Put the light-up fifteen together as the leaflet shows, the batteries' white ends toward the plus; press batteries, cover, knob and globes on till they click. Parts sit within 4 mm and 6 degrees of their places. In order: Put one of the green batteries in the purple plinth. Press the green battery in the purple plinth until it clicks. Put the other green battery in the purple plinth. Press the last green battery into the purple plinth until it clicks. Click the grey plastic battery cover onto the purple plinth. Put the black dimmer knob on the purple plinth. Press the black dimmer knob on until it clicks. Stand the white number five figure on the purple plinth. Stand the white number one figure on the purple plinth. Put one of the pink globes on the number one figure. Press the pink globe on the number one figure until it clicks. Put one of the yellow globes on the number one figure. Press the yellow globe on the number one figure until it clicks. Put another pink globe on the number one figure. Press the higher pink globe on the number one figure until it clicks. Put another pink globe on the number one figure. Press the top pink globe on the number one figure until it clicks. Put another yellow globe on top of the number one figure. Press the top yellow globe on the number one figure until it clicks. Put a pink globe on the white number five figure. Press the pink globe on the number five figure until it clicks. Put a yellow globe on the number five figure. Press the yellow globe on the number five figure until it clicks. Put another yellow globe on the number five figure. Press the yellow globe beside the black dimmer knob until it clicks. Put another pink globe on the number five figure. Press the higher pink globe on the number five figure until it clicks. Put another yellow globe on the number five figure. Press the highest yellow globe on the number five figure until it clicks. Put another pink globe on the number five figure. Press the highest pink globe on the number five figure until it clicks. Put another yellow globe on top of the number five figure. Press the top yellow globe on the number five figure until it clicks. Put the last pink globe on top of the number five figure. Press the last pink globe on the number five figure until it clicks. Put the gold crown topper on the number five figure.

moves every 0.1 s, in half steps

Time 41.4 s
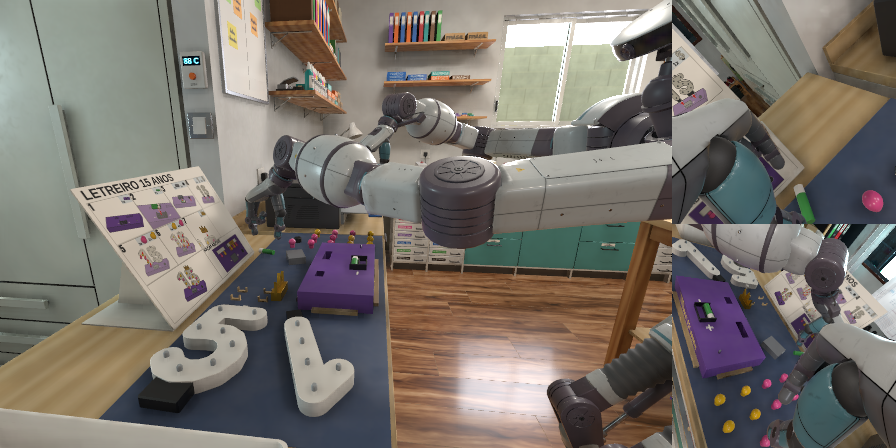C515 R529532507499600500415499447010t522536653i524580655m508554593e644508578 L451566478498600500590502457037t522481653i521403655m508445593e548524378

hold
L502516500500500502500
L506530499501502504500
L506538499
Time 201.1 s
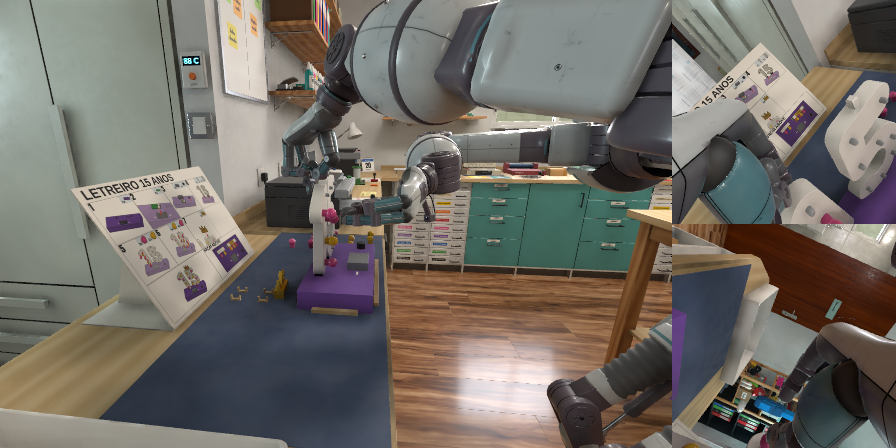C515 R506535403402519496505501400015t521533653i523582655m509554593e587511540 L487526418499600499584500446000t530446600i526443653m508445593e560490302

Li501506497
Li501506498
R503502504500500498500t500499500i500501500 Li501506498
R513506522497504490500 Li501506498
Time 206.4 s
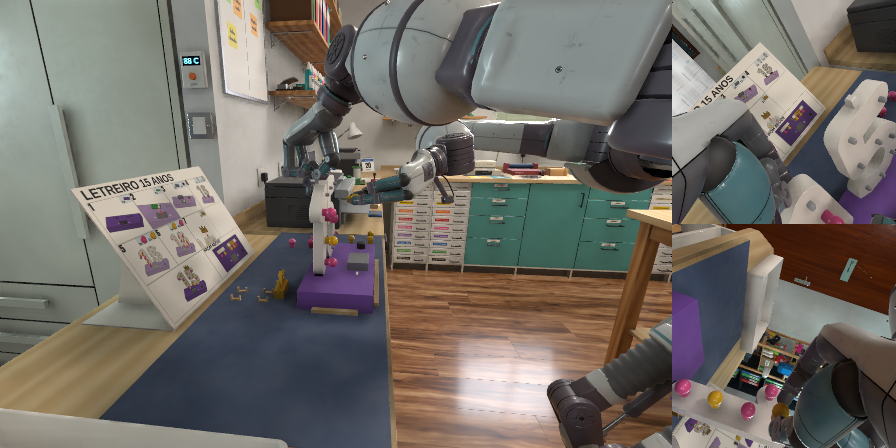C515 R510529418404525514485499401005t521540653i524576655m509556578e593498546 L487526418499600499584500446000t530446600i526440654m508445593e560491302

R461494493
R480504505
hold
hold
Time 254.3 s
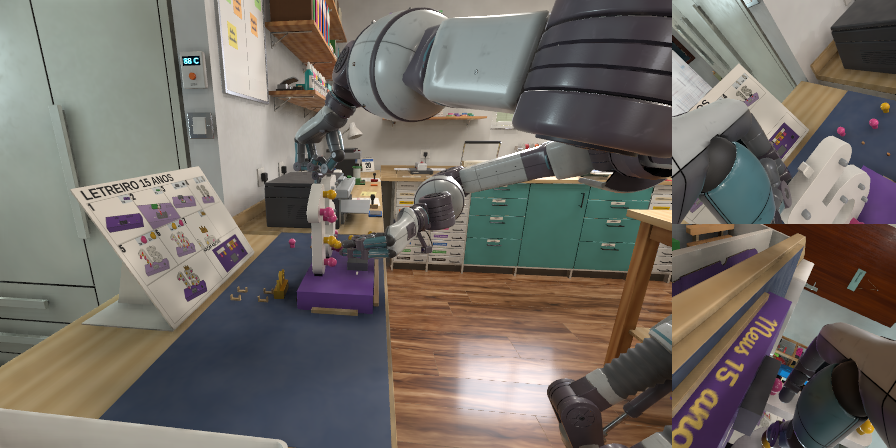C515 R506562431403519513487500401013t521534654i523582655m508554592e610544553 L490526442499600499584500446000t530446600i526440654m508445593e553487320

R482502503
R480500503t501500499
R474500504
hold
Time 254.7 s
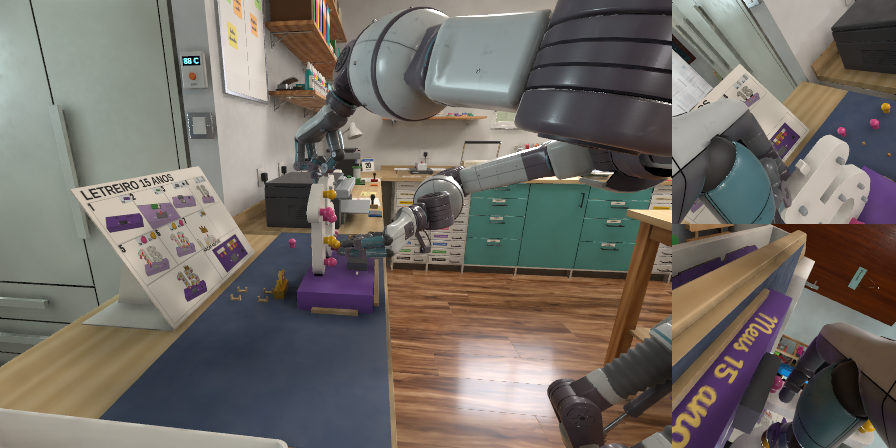C515 R505561431403519514486500401014t522534653i523582655m508554592e609544552 L491525442499600499584501446000t530445600i525437655m508445593e553487320

R482502503 Li501505498
R504504499 Li501506498
R526506496
R526504496 Li500502499
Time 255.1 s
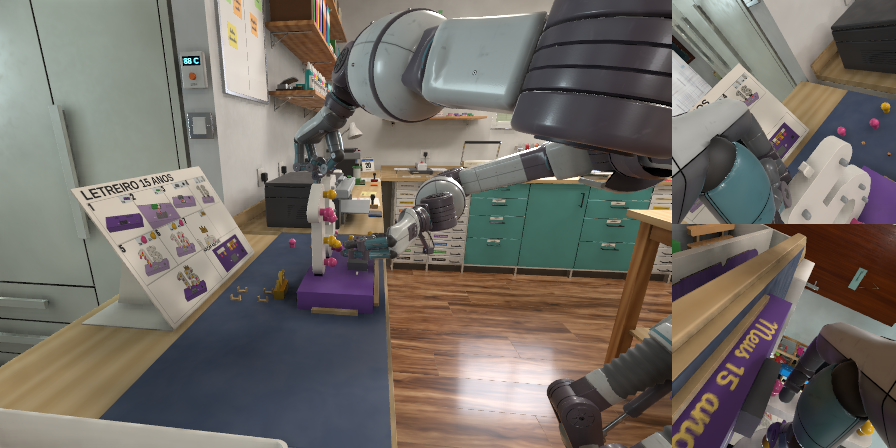C515 R508562431403519514486500401013t522534653i523582655m508554592e610545553 L490526442499600499584500446000t530446600i526441653m508445593e553487320

Li500499500
hold
Li500498501
R503500504498500498500t500498501i500502500
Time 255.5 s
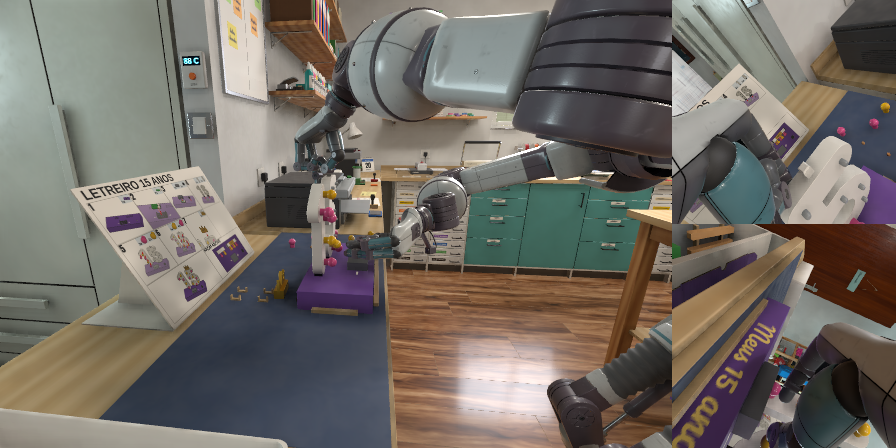C515 R509562431403519513487500401013t522534653i523582655m508554592e611545553 L490526442499600499584500446000t530446600i526440654m508445593e553487320

R513490520493504491500e510476517
R525478545487510480500e521456533 Li500501500
R533468574478518461500i499501500
R534470596468524444500
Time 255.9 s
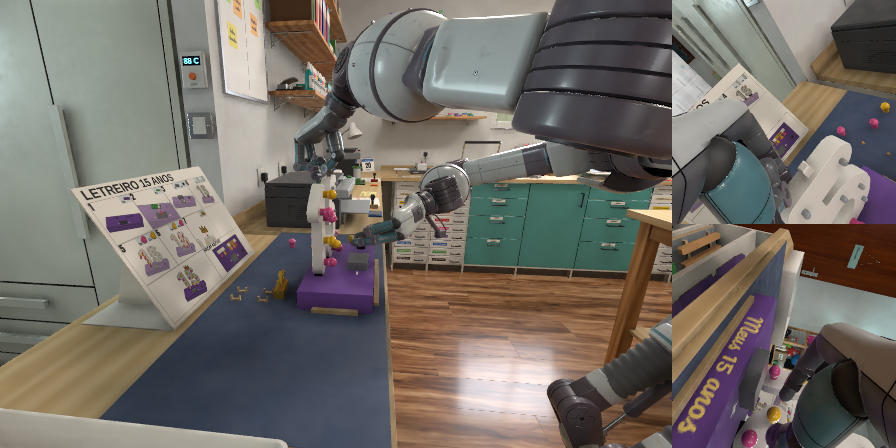C515 R515558443410540518476491403016t521532654i523583655m508554593e615537560 L490526442499600499584500446000t530445600i526440654m508445593e553488320

R527474603465526436500
R514484601462528435500
R504490598462528435500e545426536
R496492602465528436500e543434530 Li500501500
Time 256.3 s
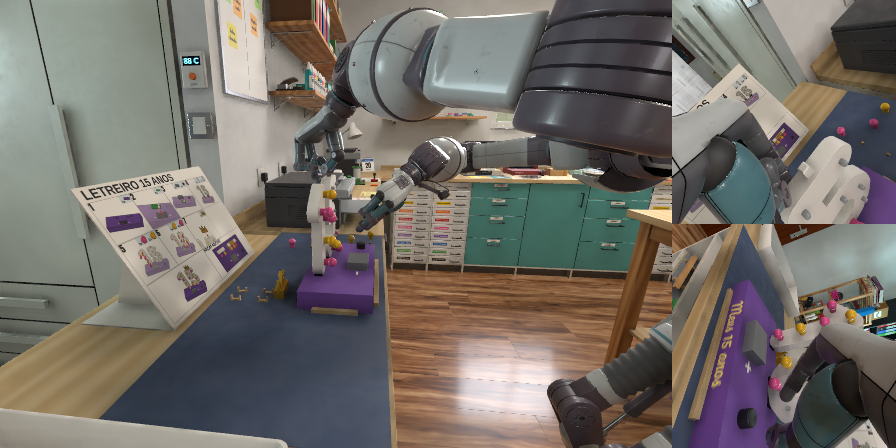C515 R519556464442580516451482415017t521532654i523583655m508554593e627521570 L490525442499600499584500446000t530445600i526440654m508445593e553487320

R489492607465528436500
R485496611465526436500
R476500616463526437500 Li500501500
R468510618463528437500
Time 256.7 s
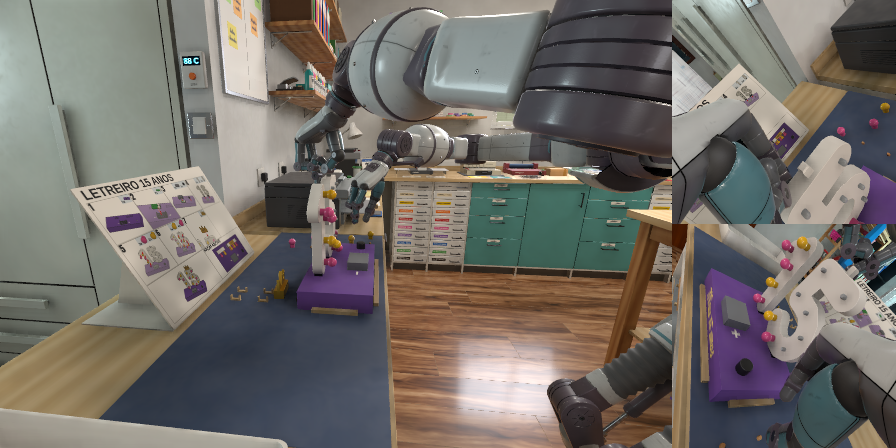C515 R518557487486599498429488430017t521532654i523583655m508554593e634514574 L491525442499600499584501446000t530446600i526440654m508445593e553487320

R462534602468524446500
R459562579478516459500e474518488
R470572547488510475500e476520487
R485566520e487520492 Li500501500
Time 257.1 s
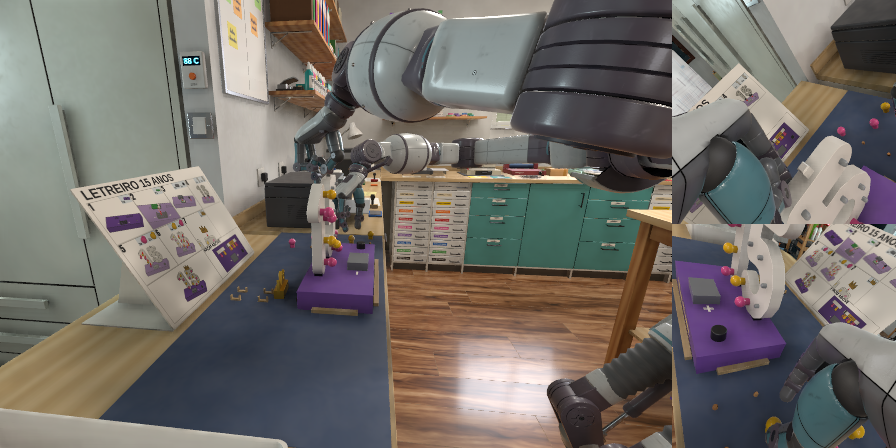C515 R512569501511598483420498440017t521532654i523583655m508554593e630517572 L490526442499600499584500446000t530445600i526440654m508445593e553487320

R497552505500502500500e500516498
R502538500
R502520500 Li500501500
R500510498
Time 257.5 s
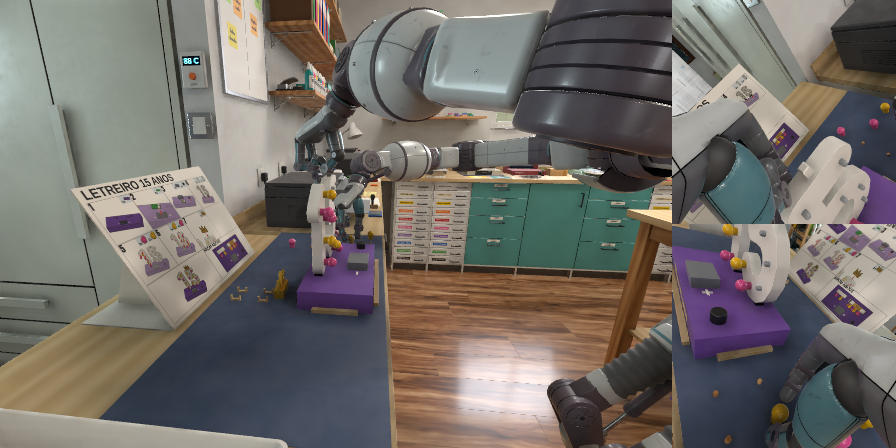C515 R512576501510598483420498440017t521532654i523583655m508554593e630520572 L491525442499600499584500446000t530446600i526440654m508445593e553487320

hold
hold
Rt500503500i500498500
Rt500507500i501494500
hold
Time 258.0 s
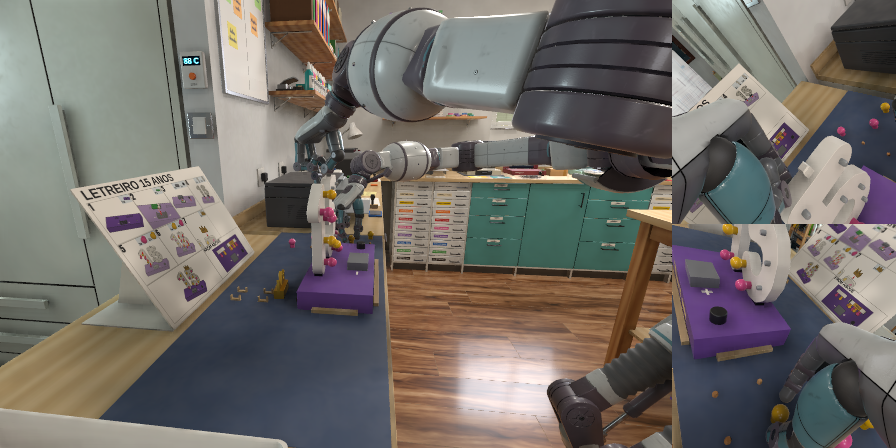C515 R512576501510598483420498440013t522535654i523582655m508554592e629520572 L490526442499600499584500446000t530445600i526440654m508445593e553487320

Rt500507500i501494500
Rt500506500i501494500
Rt500501499i500498499
Rt500506498i500494498m500500499
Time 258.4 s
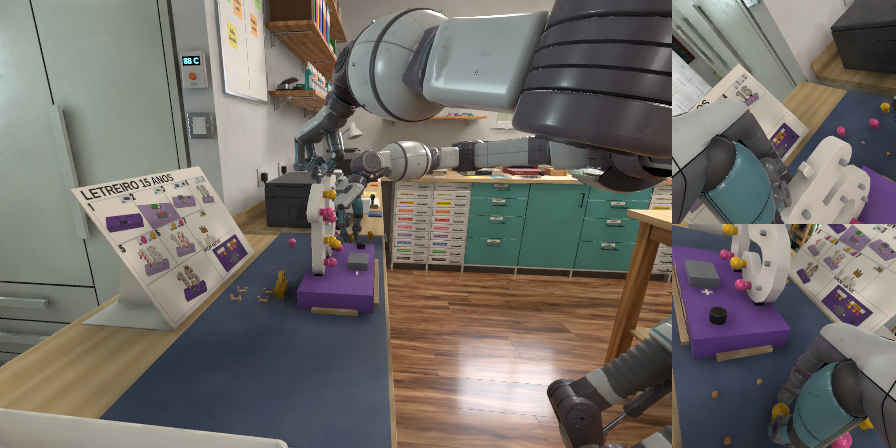C515 R512576501510598483420498440006t521540654i524577656m508554592e629520572 L490526442499600499584500446000t530445600i526440654m508445593e553487320

Rt501512496i501489496m500500496
Rt501517495i502485495
R500490500m500500496
R500476500m500500496
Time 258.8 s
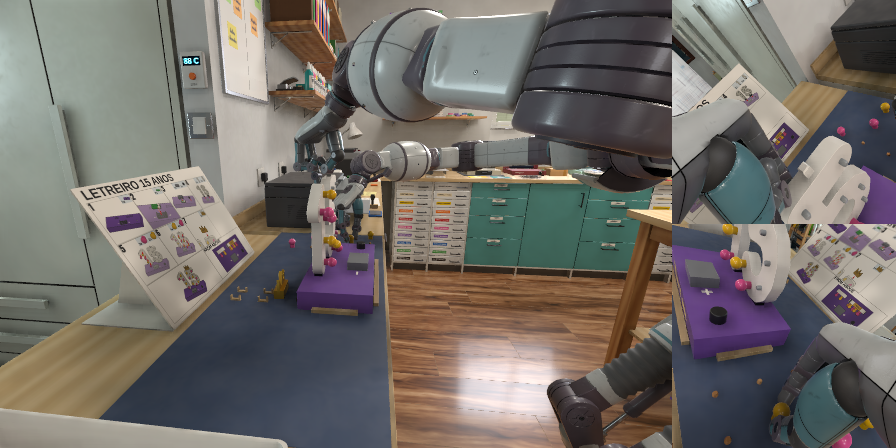C515 R512575501510598483420498440004t521541653i524576655m508555589e629520572 L490526442499600499584500446000t530445600i526440654m508445593e553487320

R501452494503498506500t502514496m500500496
R504430483508494513500m500500496
R507414461518486530500m500500496e511466509
R513414438529478546500e516466510
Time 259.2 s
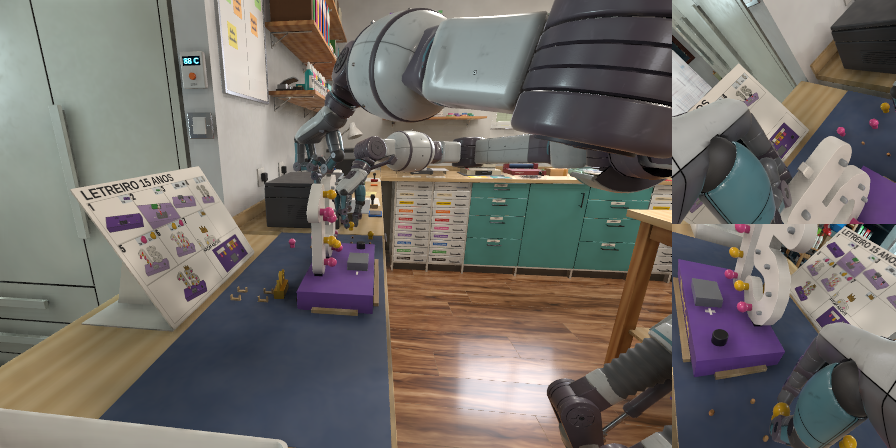C515 R512562497500600490424493436004t521541653i524576655m508555584e631515573 L490526442499600499584500446000t530445600i526440654m508445593e553487320

R516434427534474558500m500500496e515478508
R516466427537474559500e515494508
R514492429537472561500e513506506
R513504432535472562500m500501498
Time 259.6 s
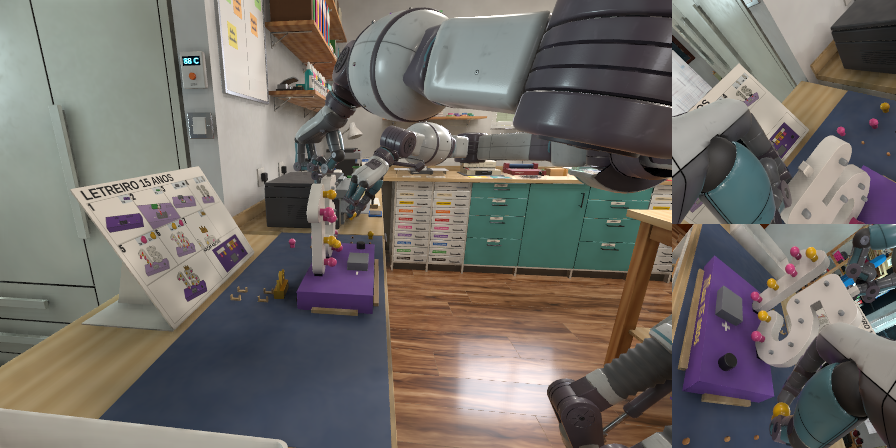C515 R513552484463592511440485422004t521541653i524576655m509555580e633513574 L491525442499600500584500446000t530445600i526440654m508445593e553488320

R515508433535472562500 Li500501500
R515510433535472562500
R513516434535472562500 Li500501500
R509524436535472560500
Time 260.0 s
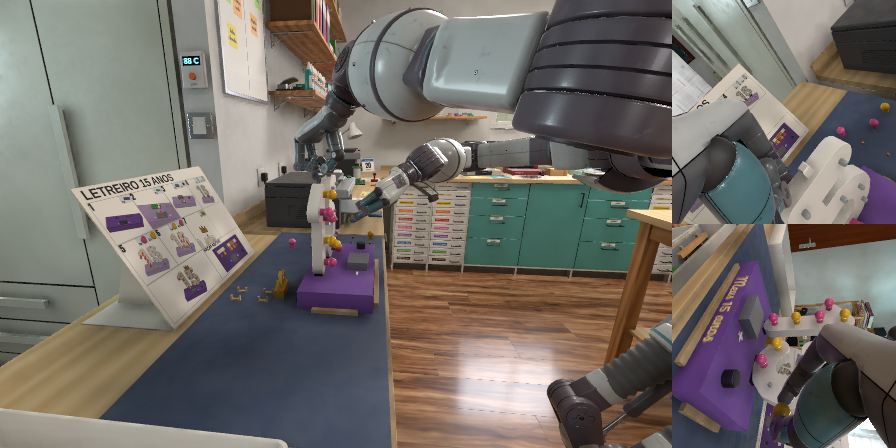C515 R515553469420557520468488406004t521541653i524576655m509556579e634522573 L491525442499600499584500446000t530446600i526440654m508445593e553488320

R499542437532474556500
R487558439530478552500
R480552456521486535500
R473528484510494517500
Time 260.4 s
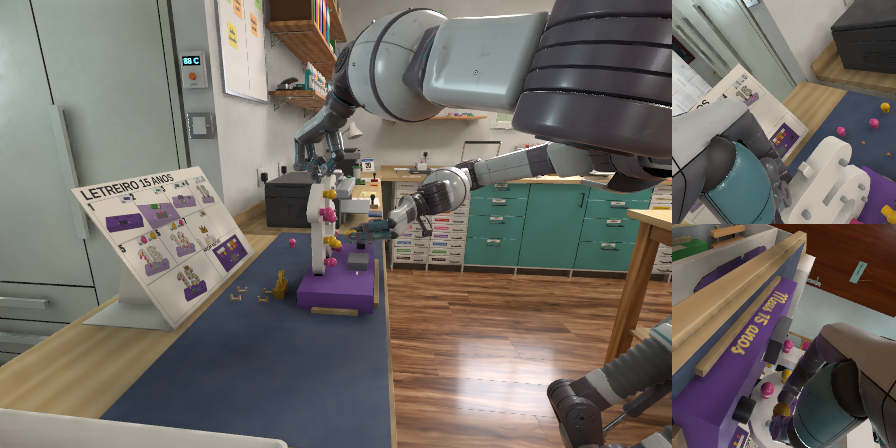C515 R512561456404522515485500401004t521541653i524576655m509556579e631540568 L490526442499600499584500446000t530445600i526440654m508445593e553488320

R478508501
hold
hold
hold
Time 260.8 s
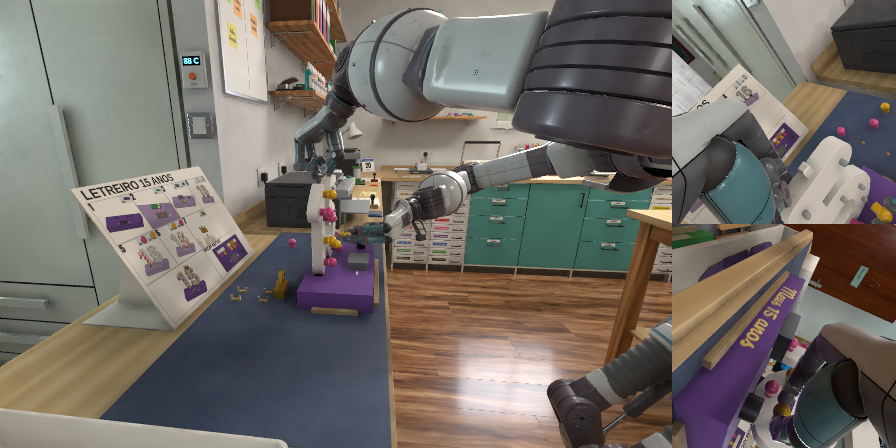C515 R509562456403520514486501401004t521541653i524576655m509556579e630541567 L491525442499600499584500446000t530445600i526440654m508445593e553488320

R497502505500490502500
R493504507500480502500
R491504511500476502500
R490502512501478504500
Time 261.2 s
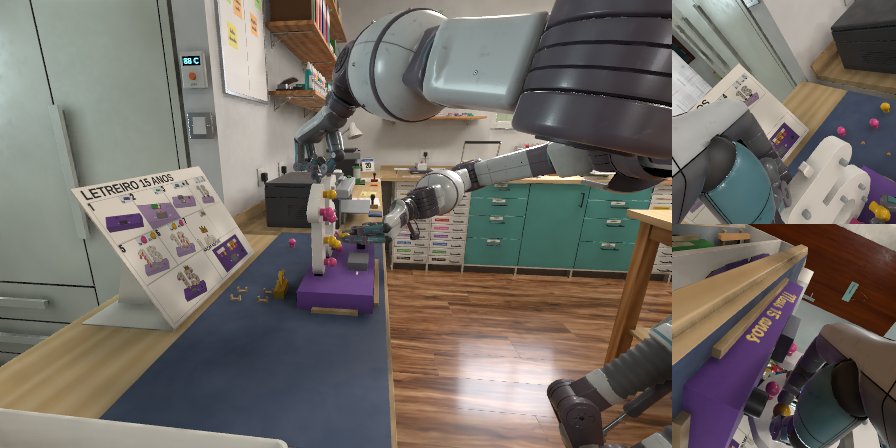C515 R508562457402518503497501400004t521541653i524576655m509556579e633538569 L490526442499600499584500446000t530445600i526440654m508445593e553488320

R487502508500486502500
R482500505500494500500
R486500502
Rt503514496
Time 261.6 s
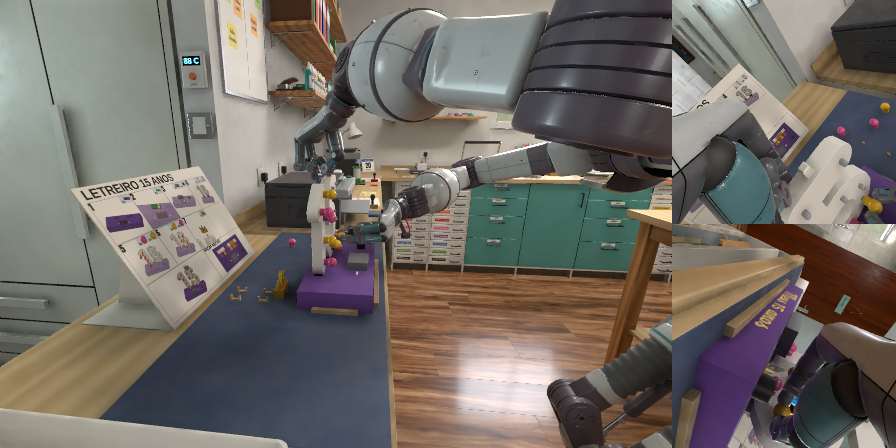C515 R505563458402517497504501400004t521541653i524576655m509556579e632536569 L490526442499600499584500446000t530445600i526440654m508445593e553488320

hold
hold
Rt501507498i501492498
Rt499500500i500499500
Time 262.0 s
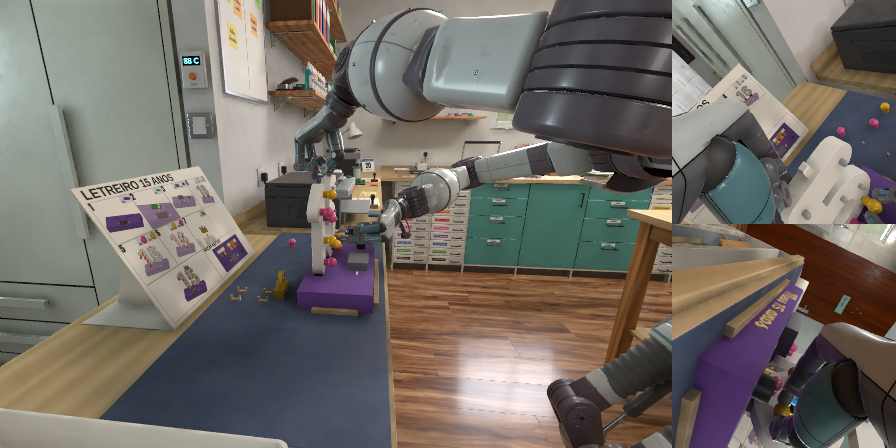C515 R505563458402517497503501400005t521541653i524576655m509556579e632536569 L490526442499600499584500446000t530445600i526440654m508445593e553488320

Rt500499500i500501500
Rt500499500
Ri500501500
Rt500499500
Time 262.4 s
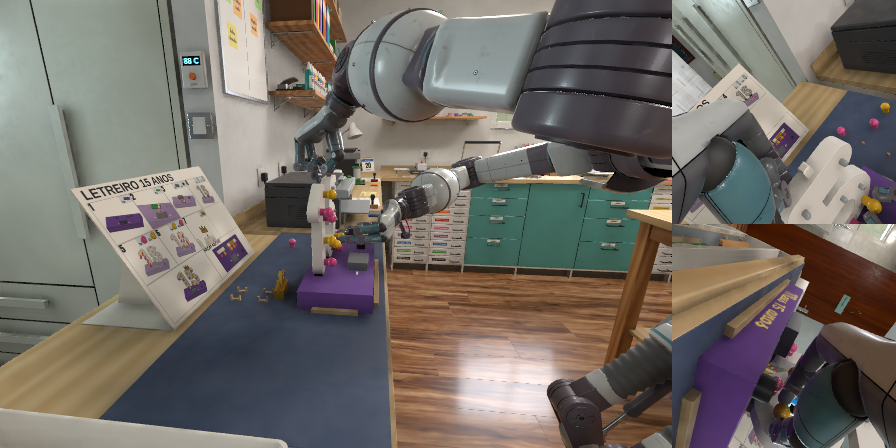C515 R505563458402517497503501400008t521539653i523578655m509556579e632536569 L490526442499600499584500446000t530445600i526440654m508445593e553488320

Rt500496500i499504500
hold
Rt500496500m500500502
Ri500501500
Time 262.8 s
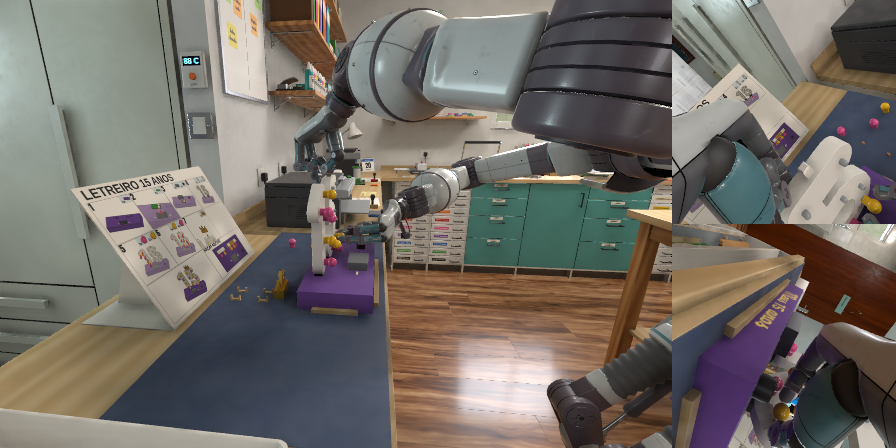C515 R505563458402517497503501400013t521535653i523582655m509556579e632536569 L490526442499600499584500446000t530445600i526440654m508445593e553488320

Rt501499500m500499508
Rm500497508
R506500499m500499509
R518500497m500501505
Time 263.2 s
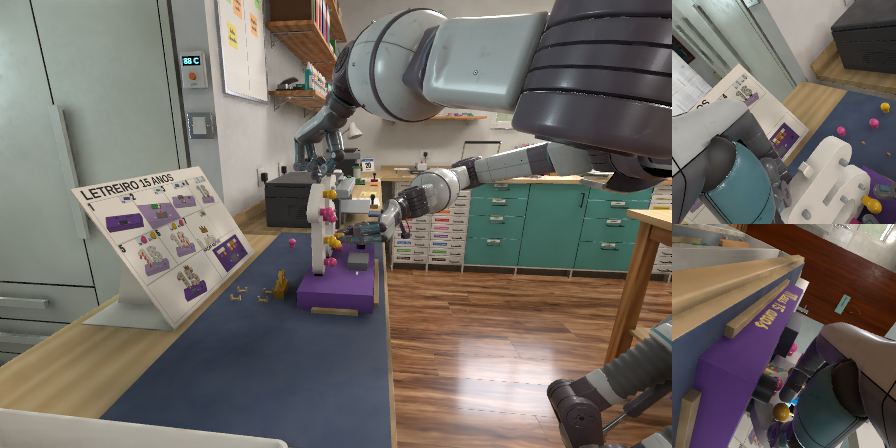C515 R506563458402517497503501400013t521535653i523582655m509553588e632536570 L490526442499600499584500446000t530445600i526440654m508445593e553488320

R529500492m500502504
R536500485m500500503
R527502476m500500502
R507502467m500500502
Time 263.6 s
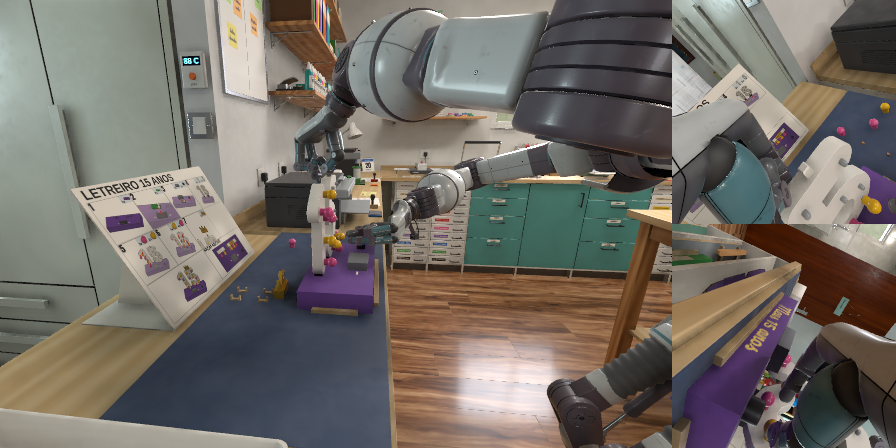C515 R512563455402517497503502400013t521535653i523582655m509554592e635538570 L491525442499600499584500446000t530445600i526440654m508445593e553488320

R492504469m500500501
R482502484e479498491
R480500501e485492494
R480498505t500499500e490492497
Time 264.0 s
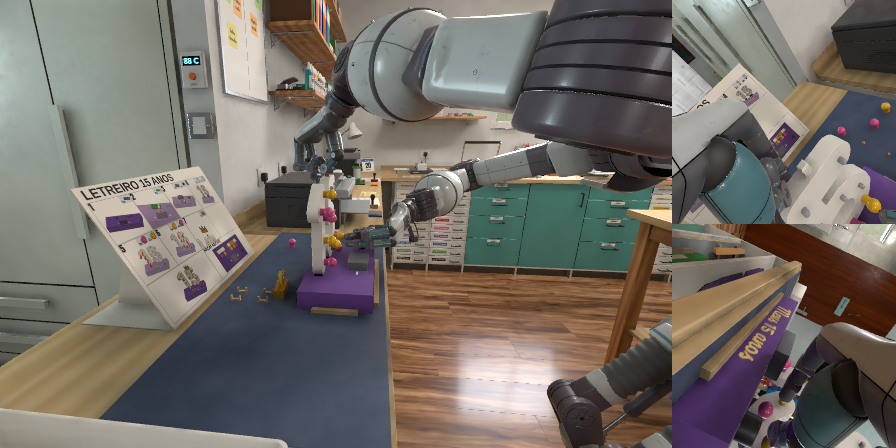C515 R510563450402517497503501400011t522537653i523582655m509554593e630538568 L490525442499600499584500446000t530445600i526439654m508445593e553487320

R480500505
R480500505t499495501
R482502505t498492502
Rt498490503
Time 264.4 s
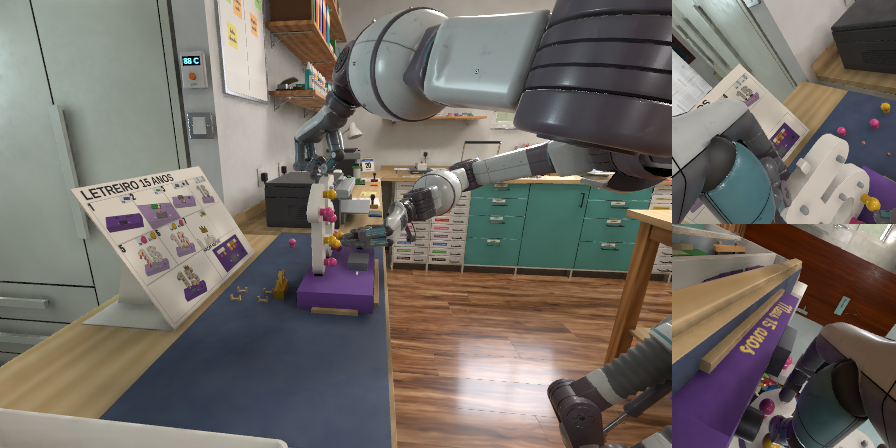C515 R508563451402517497503501400007t523541651i523582655m509554593e629538567 L490525442499600499584501446000t530445600i525437655m508445593e553487320

R503500504t498488503
R527502502t497487503 Li501505499
R532504499t497487502
R520502499 Li501504498
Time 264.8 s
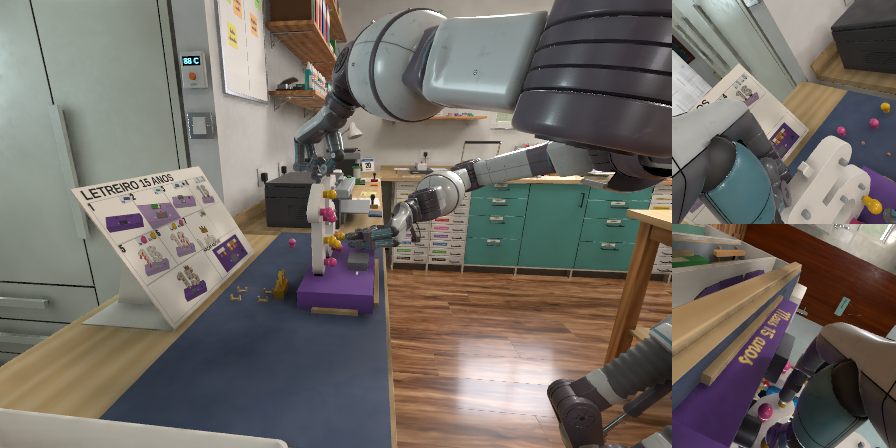C515 R512563451402517497503502400018t520530654i523582655m509554593e632538568 L490526442499600499584500446000t530445600i526440654m508445593e553487320

Rt500502499 Li500501500
R500500500t501506499
Li500499500
R496500501
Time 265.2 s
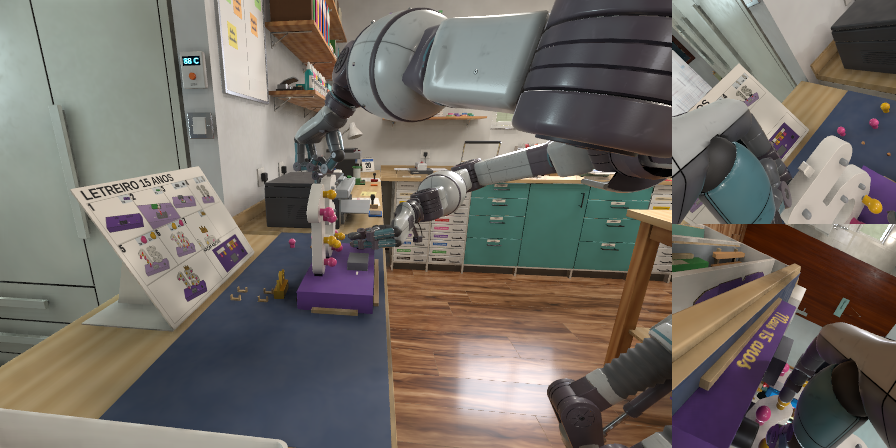C515 R513563450402517497503502400016t521532654i523582655m509554593e632538569 L490526442499600499584500446000t530446600i526441654m508445593e553487320

R490498501
R484498502
R480498503 Li499499500
R480498503
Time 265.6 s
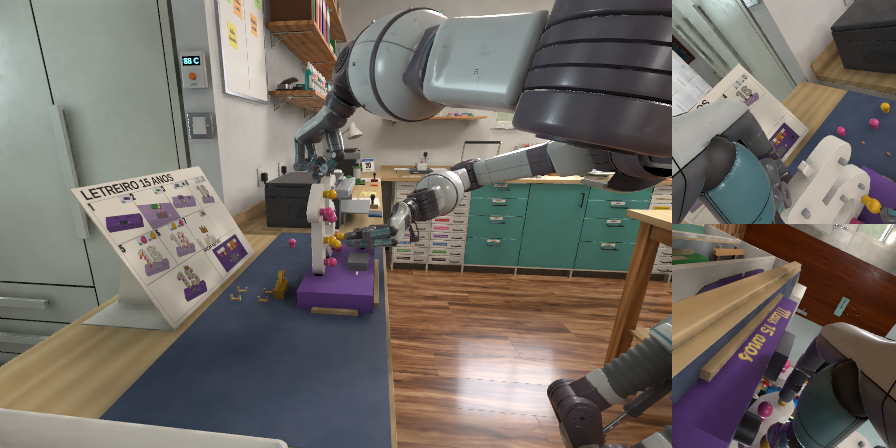C515 R510563451402517497504501400014t521534653i523582655m509554593e631538568 L490526442499600499584500446000t530446600i526440654m508445593e553487320

R478500503t501500500 Li499499501
R474500504t500499500
R474502504 Li500503499
R474504504t499496501
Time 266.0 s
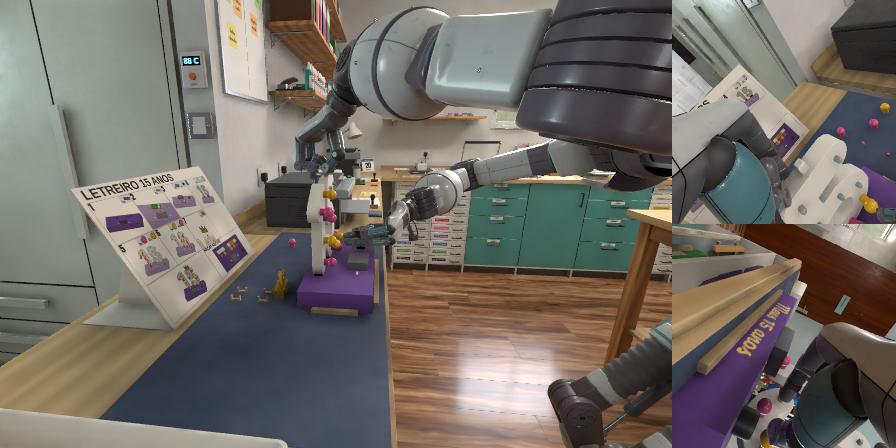C515 R509562451402517498502501400010t523538652i523582655m509554593e630538568 L491525442499600499584501446000t530445600i525434655m508445593e553487320

R474504502t498494502 Li501507498
R490504499 Li501509497
R516506496t497492502
R525506494 Li501505498
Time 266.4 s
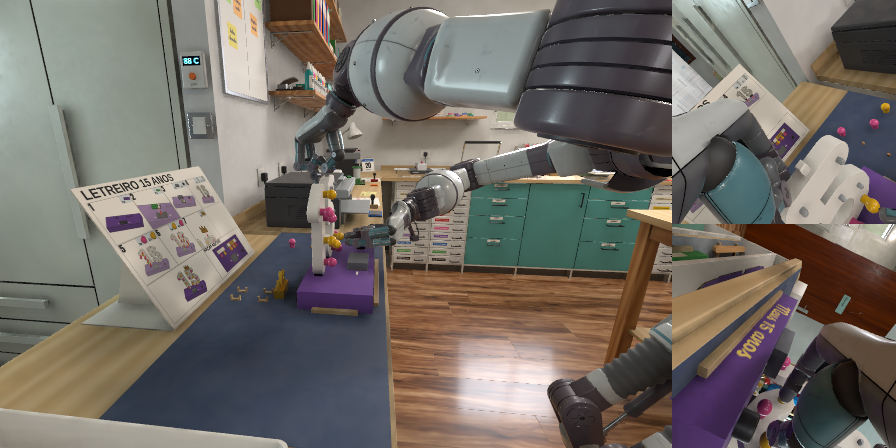C515 R511563451402518498502501400014t522534654i523582655m509554593e631538568 L490526442499600499584501446000t530445600i526440654m508445593e553487320

R518502497 Li501504499
Rt500501500
Rt501503500 Li500501500
Li500499500
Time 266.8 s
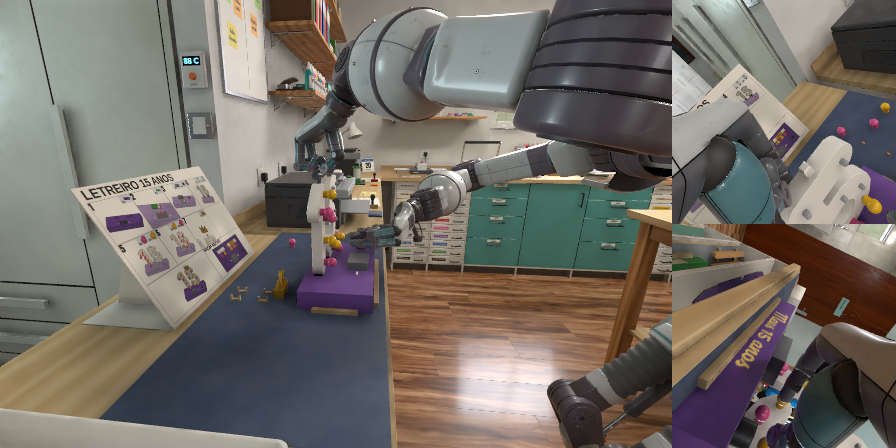C515 R513563450402517497503502400016t521532654i523582655m509554593e632539568 L491525442499600499584500446000t530445600i526441654m508445593e553487320

R500500500
R500500500
R494500501
R484500502 Li499499500
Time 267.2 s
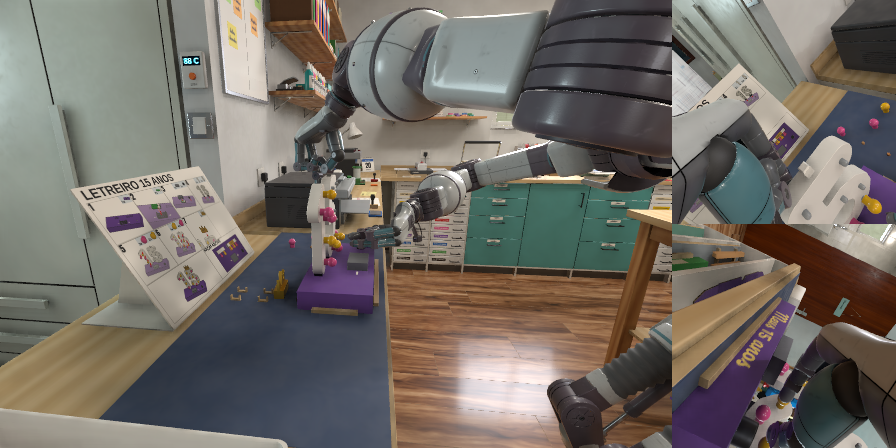C515 R512563451402517497503502400014t521534654i523582655m509554593e632539568 L491525442499600499584500446000t530446600i526440654m508445593e553487320

R480500503
R478500503
R478500503
R474498504t500498500 Li500499500
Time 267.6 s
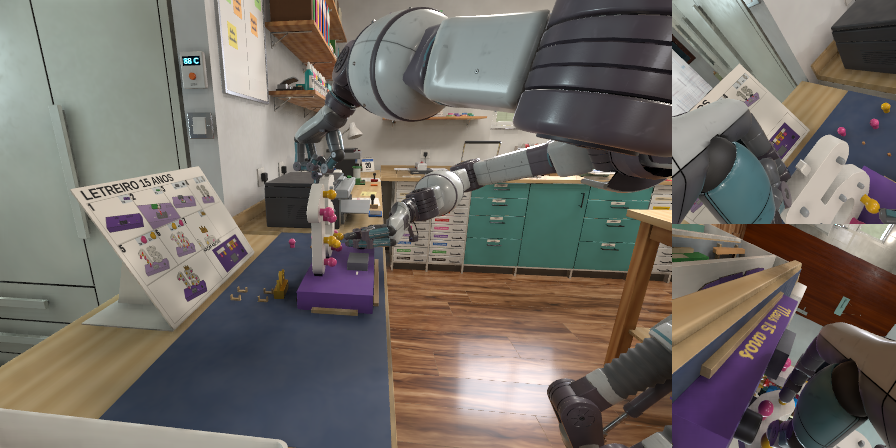C515 R510563451402517497503501400012t522536653i523582655m509554593e630538568 L490525442499600499584501446000t530446600i526439654m508445593e553487320

R470500504t499497500
R468502504
Rt498494501 Li500502499
R474504502t497492502 Li500503499
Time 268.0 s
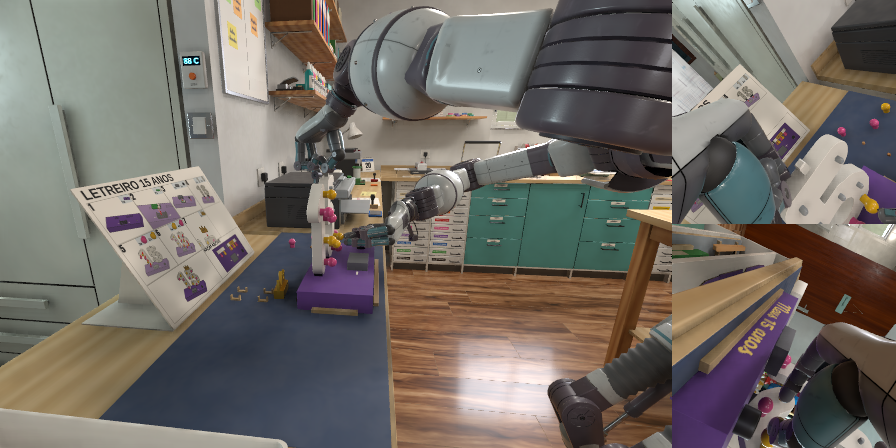C515 R509562451402518498502501400009t523539651i523582655m509554593e630538568 L491525442499600499584501446000t530446600i525437655m508445593e553487320

R486504500 Li501504499
R500504498t496491503 Li501505499
R514504496t497491502 Li501505498
R522502497 Li501506498
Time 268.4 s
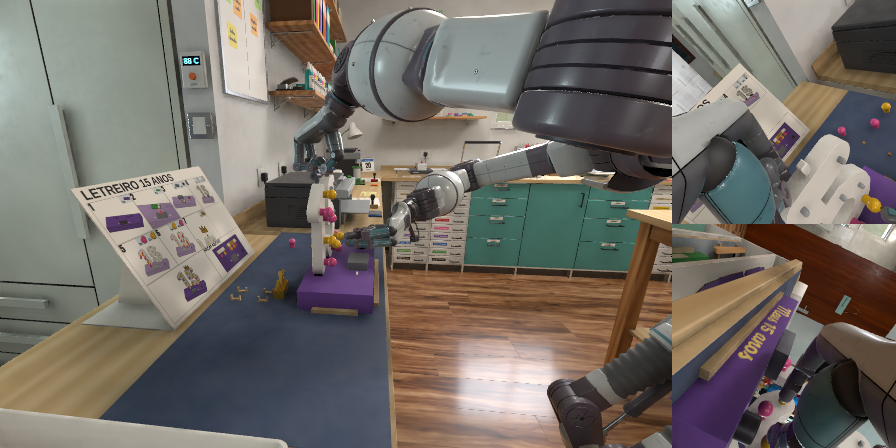C515 R511563451402518498502502400016t520532654i523582655m509554593e631539568 L490526442499600499584500446000t530445600i526440654m508445593e553487320

R518500497t500498500 Li500503499
Rt501503500 Li500501500
Rt502505499
hold
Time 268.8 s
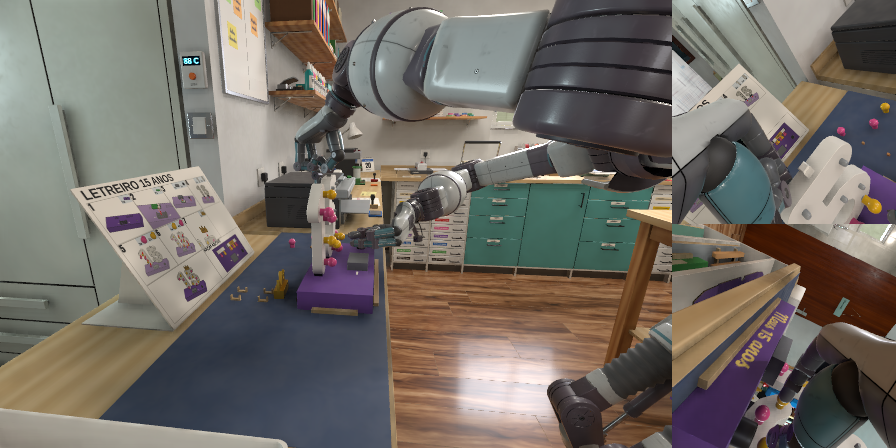C515 R513563450402517497503502400016t520532654i523582655m509554593e632539568 L491525442499600499584500446000t530445600i526440654m508445593e553487320

R498502500 Li500502499
R492502501 Li500501500
R484500502 Li500499500
R478500503 Li500499500
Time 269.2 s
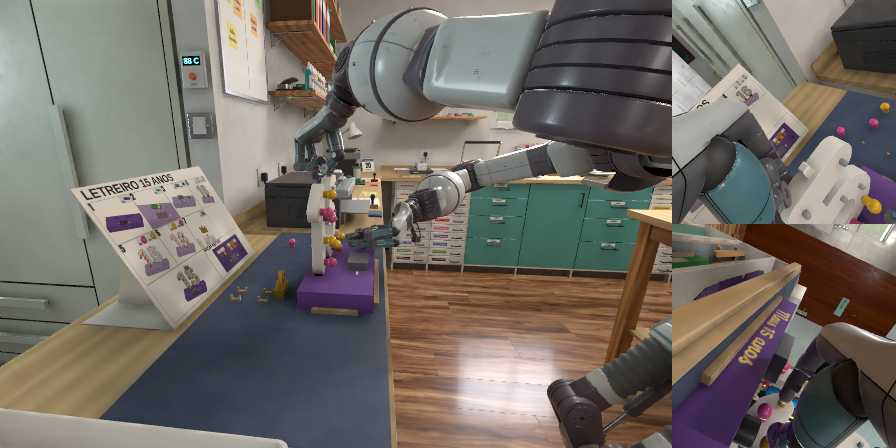C515 R511563451402517497503502400014t521534653i523582655m509554593e632539568 L491525442499600499584500446000t530446600i526441654m508445593e553487320

R478500501 Li500501500
R476500503 Li500498501
R472498504 Li500499500
R468500504 Li500503499
